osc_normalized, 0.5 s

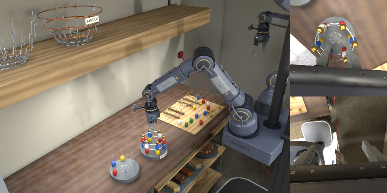R 278 -376 378, 0 0 -100, 0 -100 0, 110. L 416 491 149, 0 0 -100, 80 -60 0, 36. Base. Camera -429 1287 993, 65 -59 -48, -69 -73 -4

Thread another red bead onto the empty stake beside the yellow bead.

[0.000, -0.002, -0.001, 0.000, 0.000, 0.000, -1.00, -0.110, -0.736, -0.050, 0.000, 0.000, 0.000, 0.34, 0.000, 0.000, 0.000]
